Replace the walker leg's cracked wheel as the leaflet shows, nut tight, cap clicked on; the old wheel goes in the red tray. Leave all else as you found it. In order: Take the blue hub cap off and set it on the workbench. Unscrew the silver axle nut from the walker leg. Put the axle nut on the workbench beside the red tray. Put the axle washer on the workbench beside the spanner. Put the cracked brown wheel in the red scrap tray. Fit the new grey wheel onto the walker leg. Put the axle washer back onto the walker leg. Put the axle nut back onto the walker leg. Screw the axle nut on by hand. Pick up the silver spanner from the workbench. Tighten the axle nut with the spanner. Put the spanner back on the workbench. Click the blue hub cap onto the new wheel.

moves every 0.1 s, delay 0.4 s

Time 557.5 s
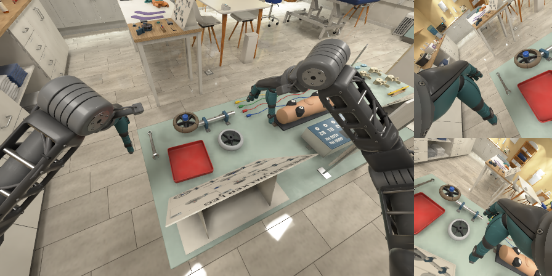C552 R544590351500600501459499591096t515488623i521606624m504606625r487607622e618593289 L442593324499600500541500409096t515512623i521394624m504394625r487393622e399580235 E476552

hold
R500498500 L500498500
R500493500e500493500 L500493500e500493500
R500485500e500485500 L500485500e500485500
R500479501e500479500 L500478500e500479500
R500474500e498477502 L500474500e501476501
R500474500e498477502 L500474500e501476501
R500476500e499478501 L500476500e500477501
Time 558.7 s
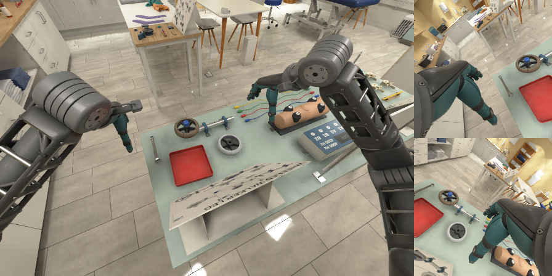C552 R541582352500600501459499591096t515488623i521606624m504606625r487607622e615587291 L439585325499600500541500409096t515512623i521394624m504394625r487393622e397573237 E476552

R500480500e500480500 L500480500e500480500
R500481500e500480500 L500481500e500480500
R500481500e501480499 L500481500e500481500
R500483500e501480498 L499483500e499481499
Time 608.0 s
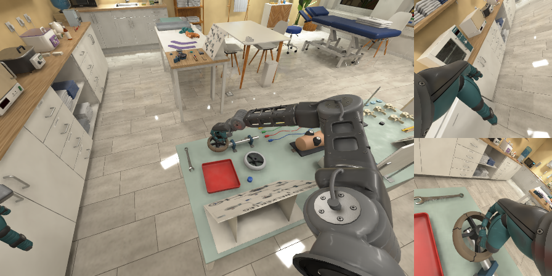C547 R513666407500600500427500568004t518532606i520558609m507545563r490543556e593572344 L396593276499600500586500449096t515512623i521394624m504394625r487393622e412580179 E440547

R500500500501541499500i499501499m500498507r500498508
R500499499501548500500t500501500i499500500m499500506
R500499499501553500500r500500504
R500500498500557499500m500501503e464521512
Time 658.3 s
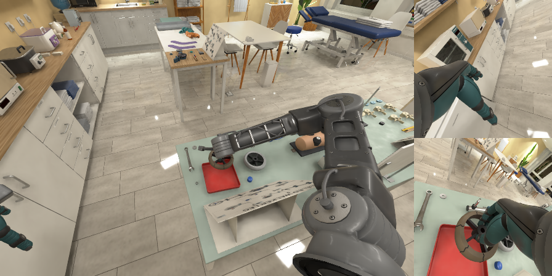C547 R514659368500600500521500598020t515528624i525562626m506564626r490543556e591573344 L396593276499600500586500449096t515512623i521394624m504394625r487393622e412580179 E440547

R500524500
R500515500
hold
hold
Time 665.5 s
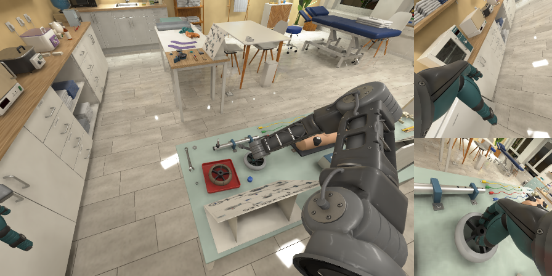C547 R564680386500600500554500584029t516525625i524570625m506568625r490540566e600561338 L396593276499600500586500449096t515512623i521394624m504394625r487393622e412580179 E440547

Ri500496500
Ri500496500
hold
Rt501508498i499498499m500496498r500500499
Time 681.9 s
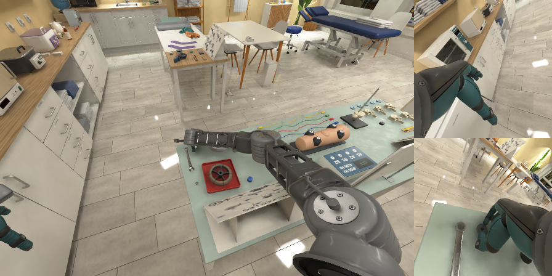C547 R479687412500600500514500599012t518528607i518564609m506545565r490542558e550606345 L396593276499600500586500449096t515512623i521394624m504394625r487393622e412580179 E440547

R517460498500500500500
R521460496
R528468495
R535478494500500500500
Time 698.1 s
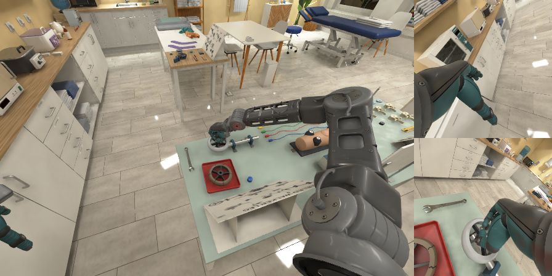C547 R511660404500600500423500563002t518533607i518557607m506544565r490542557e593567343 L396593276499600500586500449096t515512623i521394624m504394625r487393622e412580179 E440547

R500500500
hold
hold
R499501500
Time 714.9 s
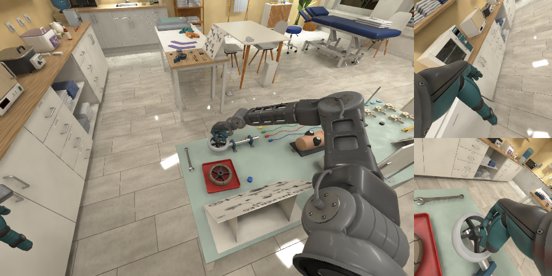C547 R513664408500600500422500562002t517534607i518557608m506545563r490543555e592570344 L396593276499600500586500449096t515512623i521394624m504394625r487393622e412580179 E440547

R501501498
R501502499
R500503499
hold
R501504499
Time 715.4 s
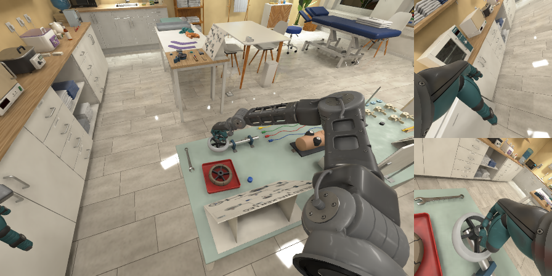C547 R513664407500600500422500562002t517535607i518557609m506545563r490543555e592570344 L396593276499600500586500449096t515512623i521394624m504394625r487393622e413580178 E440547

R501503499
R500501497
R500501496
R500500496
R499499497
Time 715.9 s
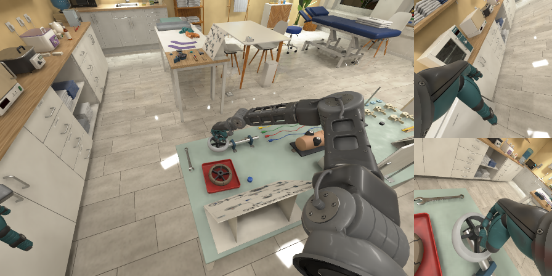C547 R513664407500600500422500562002t517534607i518557608m506545563r490543555e592570344 L396593276499600500586500449096t515512623i521394624m504394625r487393622e412580179 E440547

R499500498
R499501499
R499502500
R499503500
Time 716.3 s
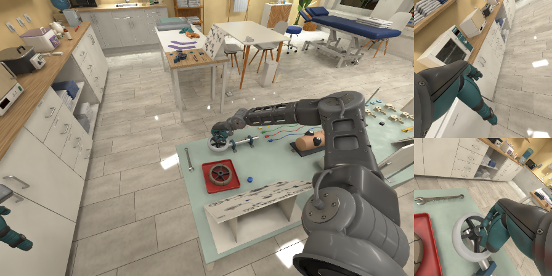C547 R513664407500600500422500562002t517535607i518558609m506545563r490543555e592570344 L396593276499600500586500449096t515512623i521394624m504394625r487393622e412580179 E440547

hold
hold
hold
R500502499
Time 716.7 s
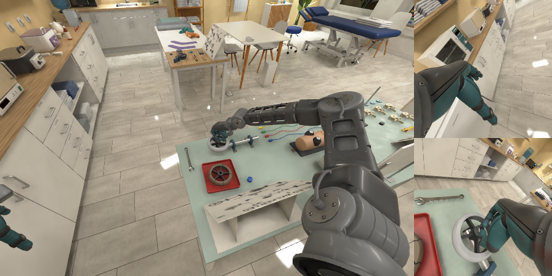C547 R513664408500600500422500562002t517534607i518557608m506545563r490543555e592570344 L396593276499600500586500449096t515512623i521394624m504394625r487393622e412580179 E440547

R500501499
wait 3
R500502499
hold
R500503499
hold
R500502499
hold
hold
R500501499
R499499500
hold
R499500499
R499501499t501507497i502492495
R500502500t501506497i502493495
Rt501507497i501492495
R500503499t501508496
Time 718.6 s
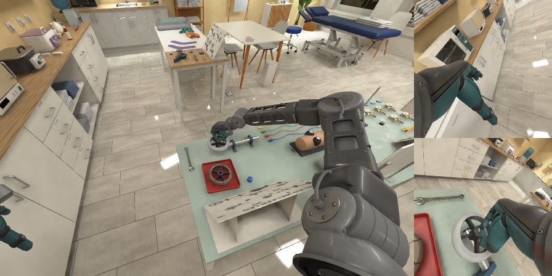C547 R513664408500600500422500562002t517534607i518557608m506545563r490543555e592570344 L396593276499600500586500449096t515512623i521394624m504394625r487393622e412580179 E440547

R499502500t501509496i502491494
R498501501t501510496i502490494
R499500500
hold
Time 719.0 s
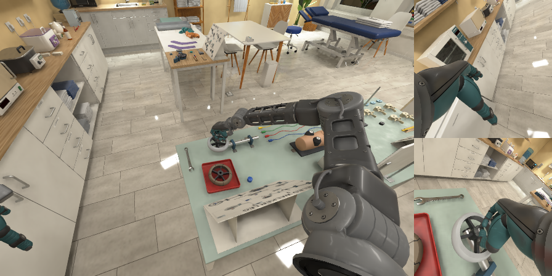C547 R513664408500600500422500562002t517533607i518556608m506545563r490543555e592570344 L396593276499600500586500449096t515512623i521394624m504394625r487393622e412580179 E440547

R500501500
hold
R500502500
R499501501
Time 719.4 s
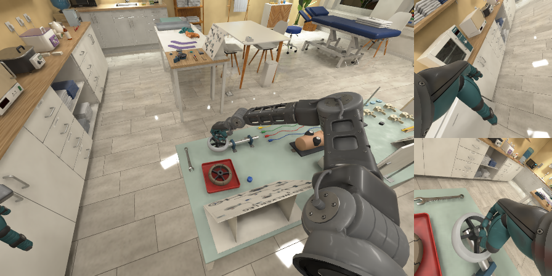C547 R513664408500600500422500562002t517533607i518556608m506545563r490543555e592571344 L396593276499600500586500449096t515512623i521394624m504394625r487393622e412580179 E440547

R499500502
R500500501
hold
R501500500
hold
R500501501
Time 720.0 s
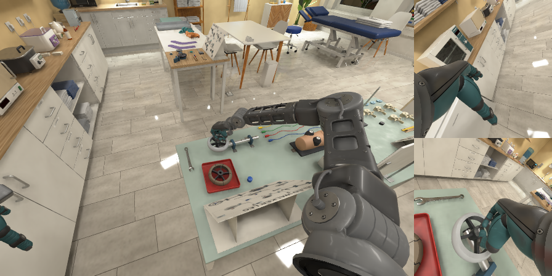C547 R513664408500600500422500562002t517533607i519556608m506545563r490543555e592571344 L396593276499600500586500449096t515512623i521394624m504394625r487393622e412580179 E440547

R500500502t501507496i502493495
R500499503t501506497i501494496
R500500501t501508496i501493495
R500500500t500509496i501492495
R500501500t500510495
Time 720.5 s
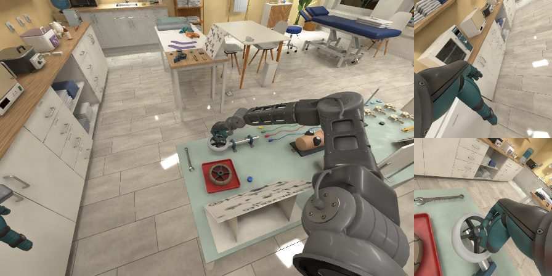C547 R513664408500600500422500562002t517533607i519556608m506545563r490543555e592570344 L396593276499600500586500449096t515512623i521394624m504394625r487393622e412580179 E440547

hold
R500502500i502491495
Ri502491494
Rt500511495
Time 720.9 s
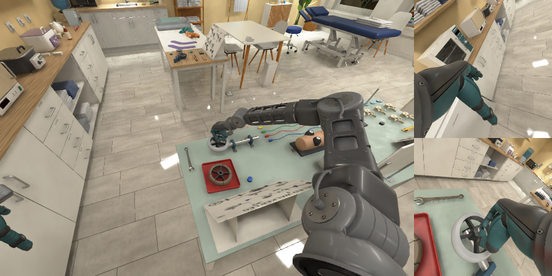C547 R513664408500600500422500562002t518533607i519556608m506545563r490543555e592570344 L396593276499600500586500449096t515512623i521394624m504394625r487393622e412580179 E440547

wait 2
R500500500t500508496i501493496
Rt500502499i500498499
Rt500499500i500501500
Rt500496501i500504500
Rt500494501i499507500m500500501r500500501
Rt500498499i499507500m500499505r500498505
Rm500499506r500497506
Rm500500506r500498507
Rm500500506r500499505
R500499500m500499505r500500504
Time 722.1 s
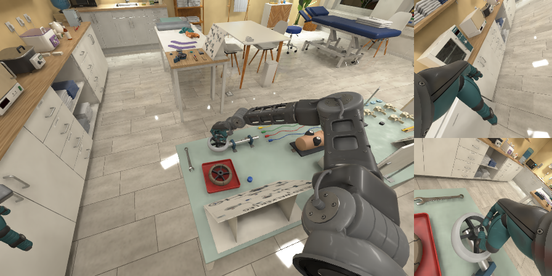C547 R513664408500600500422500562010t518528608i518563608m506545564r490542557e592570344 L396593276499600500586500449096t515512623i521394624m504394625r487393622e412580179 E440547

R500498500m500500502
Rm500500502
hold
hold
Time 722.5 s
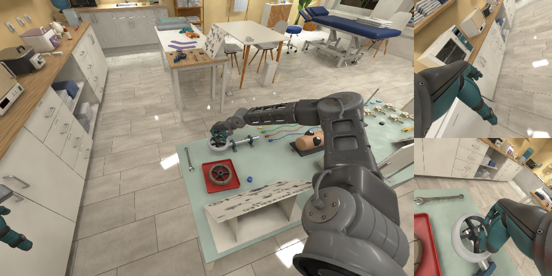C547 R513664408500600500422500562009t518530606i518564608m507544573r490540565e592570344 L396593276499600500586500449096t515512623i521394624m504394625r487393622e412580179 E440547

R500503499
R500506498t500505500i501495500
R501505498
Ri501495500
R500500500t499497500i500495500
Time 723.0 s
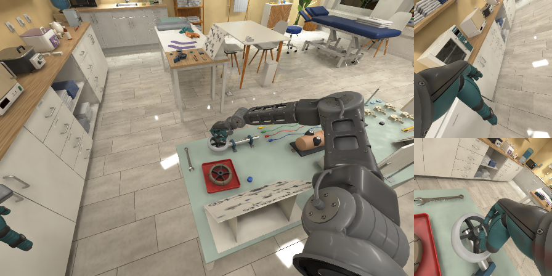C547 R513664408500600500422500562009t518530606i518564608m507544574r490540566e592570344 L396593276499600500586500449096t515512623i521394624m504394625r487393622e412580179 E440547

Ri500495500
Rt500499499i500499499
Rt501503499i501498498m500500498r500500499
Rt501506498i501496497m500500497r500500497
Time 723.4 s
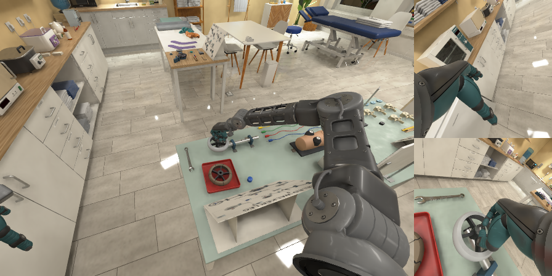C547 R513665407500600500422500562003t518533607i519559608m507544574r490540566e592571344 L396593276499600500586500449096t515512623i521394624m504394625r487393622e412580179 E440547

Ri501495497m500500497
Rt500506498i501493497m500500497r500500497
Rm500500497r500500497
Rm500500497
Rm500500497r500500497
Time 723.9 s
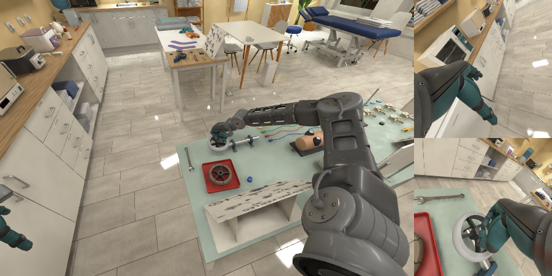C547 R513665407500600500422500562002t518533606i519558608m507544572r490540564e592571344 L396593276499600500586500449096t515512623i521394624m504394625r487393622e412580179 E440547

Rm500500497
Rm500500497r500501497
R500501499500502500500
R501501499500509500500t500504498i501494497m500500497
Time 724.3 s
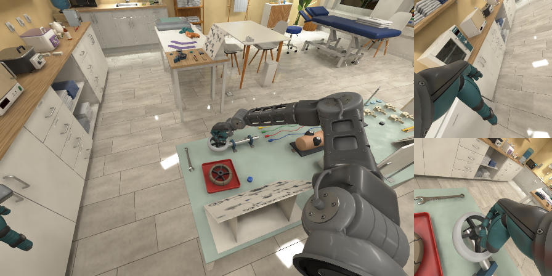C547 R513665407500600500422500562002t518534606i519558608m507544568r490540560e592571344 L396593276499600500586500449096t515512623i521394624m504394625r487393622e412580179 E440547

R501501499500516499500m500501498r500501499
R501501499500520499500m500501498
R501501500500521500500r500501499
R501500500500521500500r500501499
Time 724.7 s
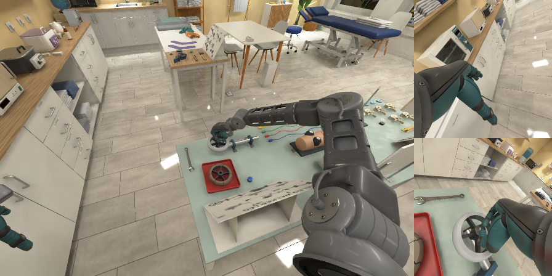C547 R513665407500600500423500564002t517534606i519558608m507544565r490541557e592570344 L396593276499600500586500449096t515512623i521394624m504394625r487393622e412580179 E440547

R501500499500528500500
R500500499501539500500t500503499
R500500499501548500500
R500500499501554499500
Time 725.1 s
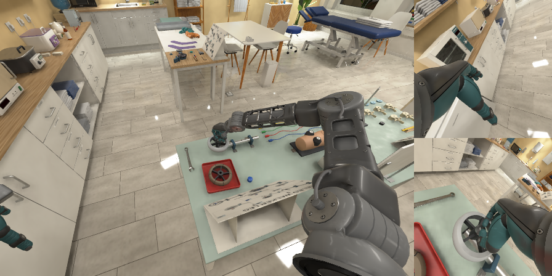C547 R513665407500600499444500583002t518534606i518558608m507545563r490542556e592571344 L396593276499600500586500449096t515512623i521394624m504394625r487393622e412580179 E440547

R500500499500557499500
R499500499500558499500
R499500499500558499500
R499500499500557499500e454535502
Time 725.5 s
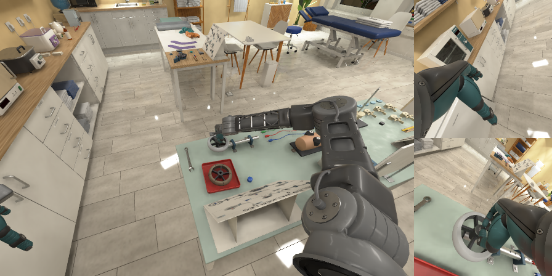C547 R513665407499600500499500600002t517534606i519557608m507545562r490543556e587579346 L396593276499600500586500449096t515512623i521394624m504394625r487393622e412580179 E440547

R498500499500551499500
R498500499500530499500
hold
hold
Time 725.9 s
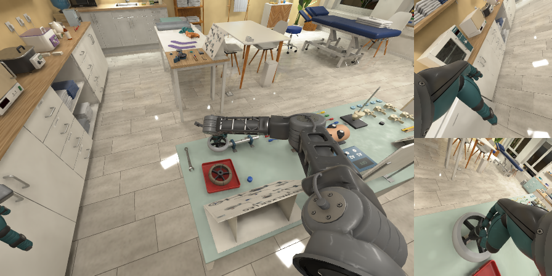C547 R514665406499600500573500568002t517533607i519557608m507545562r490543556e571596347 L396593276499600500586500449096t515512623i521394624m504394625r487393622e412580179 E440547

hold
Rt501502499i501497498
R499501500t500501500i500499500
R499501501t500498500i500501500
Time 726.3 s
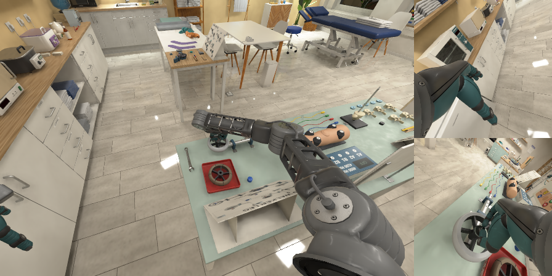C547 R513665406500600500593500537002t517534606i518557608m507545562r490543556e564600347 L396593276499600500586500449096t515512623i521394624m504394625r487393622e412580179 E440547

Rt500496501i499504500
Rt500495500i499505500
R500500500500501500500t500498500
R501500500i500503500m500499505r500498504
Rm500498507r500499505
R500500500500493500500i500501499m500498507r500500506
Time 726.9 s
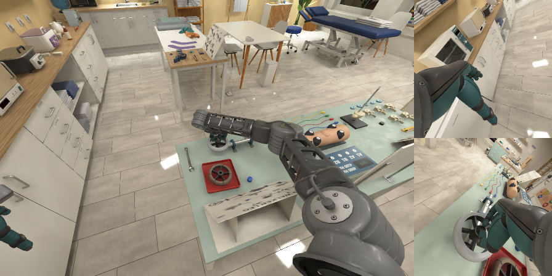C547 R513665406500600500593500537006t517531607i518560608m507545562r490543556e564600347 L396593276499600500586500449096t515512623i521394624m504394625r487393622e412580179 E440547

R500500501500472500500m500500506r500499506
R501501501500452501500m500500505
R502501501499444501500r500499503
R501500501499442500500
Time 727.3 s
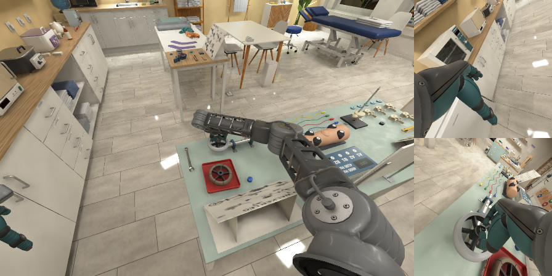C547 R513665406500600500593500537009t517530607i518564608m507543568r490542560e565600347 L396593276499600500586500449096t515512623i521394624m504394625r487393622e412580179 E440547

R500500501500442500500r500500501
R500500500500443501500
R500500501499448501500
R500500501499452501500
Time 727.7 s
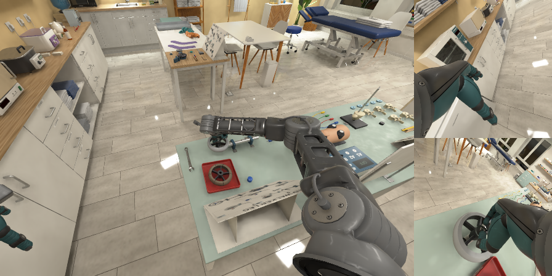C547 R513665407500600500550500587008t517530607i518564608m507543574r490540565e581587347 L396593276500600500586500449096t515512623i521394624m504394625r487393622e412580179 E440547

R499499501499460502500
R500499501499470501500
R500500501499477501500
R499500500500479501500
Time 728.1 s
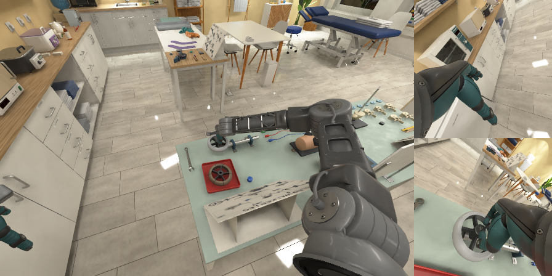C547 R513666407501600500474500597008t517530607i518564608m507543574r490540566e591573345 L396593276499600500586500449096t515512623i521394624m504394625r487393622e412580179 E440547

R500500500500479501500
R500500500500482500500t501505500i501495500
R500499501500489500500
Ri500495500
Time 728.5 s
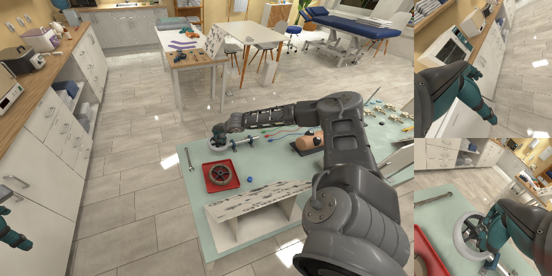C547 R513665407500600500436500577008t517530607i518564608m507543574r490540566e592570344 L396593276499600500586500449096t515512623i521394624m504394625r487393622e412580179 E440547

R500500500t500499500i500495500
Rt500497500i500499500
Rt500501498i501498498m500501499r500500499
Rt500505497i501495497m500500497r500500497
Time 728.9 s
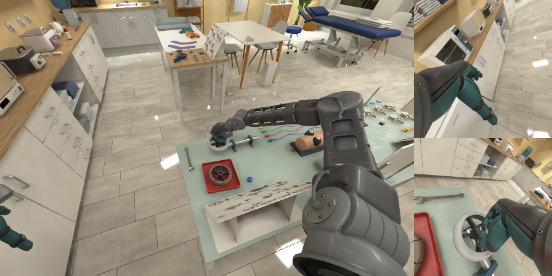C547 R513665407500600500422500562003t518534607i519560608m507543574r490540566e592570344 L396593276499600500586500449096t515512623i521394624m504394625r487393622e412580179 E440547

Rt500507496i501494496m500500497
R500501499500503500500t501505498m500500497r500500497
R501501499500510500500t501506498i502492496m500500497r500500497
R501501499500517500500m500500497
R500501499500521500500m500500497r500500497
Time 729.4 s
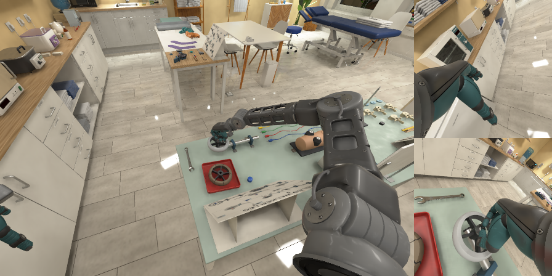C547 R513665407500600500422500562002t518534605i519558607m507543572r490540564e592570344 L396593276499600500586500449096t515512623i521394624m504394625r487393622e412580179 E440547

R500501499500521500500m500500497
R500501499500521500500m500500497r500501497
R500501499500530500500
R500501499501541500500i500492496m500501498r500501498
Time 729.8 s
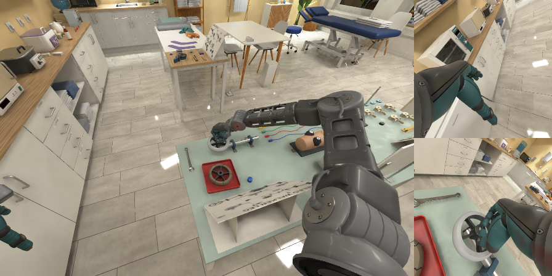C547 R513665407500600500433500574001t518534605i520558608m507543568r490540560e592570344 L396593276499600500586500449096t515512623i521394624m504394625r487393622e412580179 E440547

R499501499501549499500
R499500499501555499500
R500500499500557499500m500501499r500501499e471543506
R499500500500558499500
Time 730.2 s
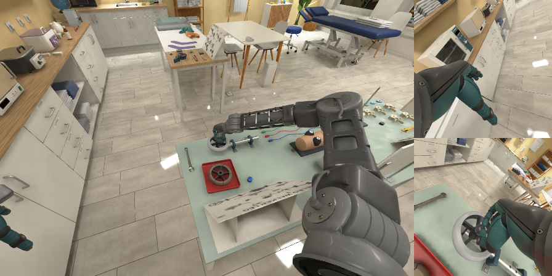C547 R513665407500600499466501594001t518534606i520558608m507544565r490541557e590573345 L396593276499600500586500449096t515512623i521394624m504394625r487393622e412580179 E440547

R499500500500558499500
R499500500501558499500e452535502
R499500499500547499500
R499500500500526499500
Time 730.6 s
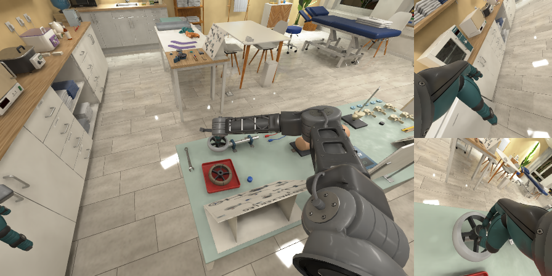C547 R514665406499600500543501590002t518534606i518557608m507545563r490542556e580590347 L396593276499600500586500449096t515512623i521394624m504394625r487393622e412580179 E440547

R499501500
hold
hold
R500501500t501504498i501495497
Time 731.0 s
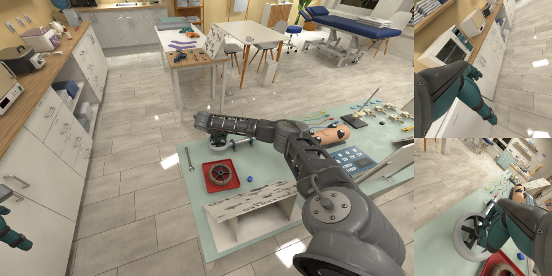C547 R513665406499600500592500539002t517534606i518558608m507545563r490543556e565600347 L396593276499600500586500449096t515512623i521394624m504394625r487393622e412580179 E440547

R500501500499496500500t500501500i500499500
R501501501499477500500t500498500i500502500
R501501501499455501500t500495500i500504500
R501501501499444500500t500495501
R501500501499442500500t500498500i499504500m500500501r500500501
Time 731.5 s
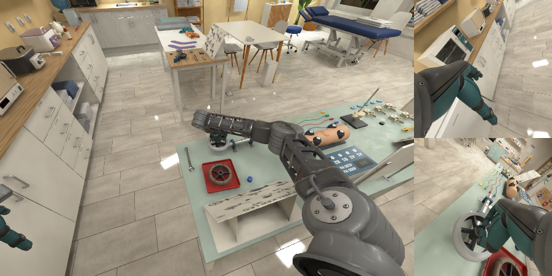C547 R513665406500600501593500537002t517534606i518558608m507545563r490543556e565600347 L396593276499600500586500449096t515512623i521394624m504394625r487393622e412580179 E440547

R499500501499442501500t500501500m500499505r500498505
R500500501499443501500m500498507r500499505
R500500501499447501500m500499507r500499505
R499500501499451501500m499500506r500499505
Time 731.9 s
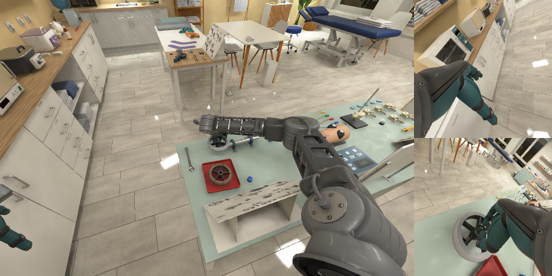C547 R514665406501600500553500585009t517529606i518561608m507545563r490543556e581588347 L396593276500600500586500449096t515512623i521394624m504394625r487393622e412580179 E440547

R499500501499458501500r500499505
R500499501500468502500
R500499501500476502500m500500501
R500500501499479501500
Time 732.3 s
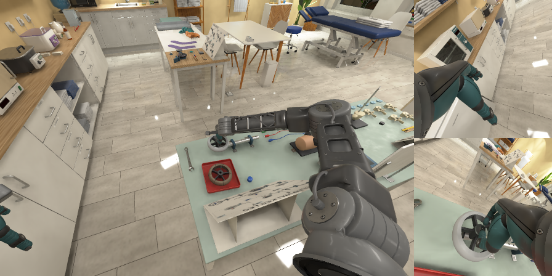C547 R513665407501600500478500597008t517531606i518564608m507544571r490541562e590573345 L396593276499600500586500449096t515512623i521394624m504394625r487393622e412580179 E440547

R499500500499479500500
R499500501500480500500t500505500i501494499
R499500501500487501500
Ri501495500
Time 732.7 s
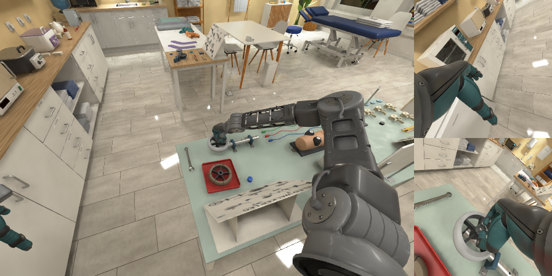C547 R513665407500600500437500578008t517531606i518564608m506544574r490540566e592570344 L396593276499600500586500449096t515512623i521394624m504394625r487393622e412580179 E440547

Rt500497500i500495500
Rt500499499i500499499
Rt501503498i501497498m500500498r500500498
Rt501507497i501494496m500500497r500500497
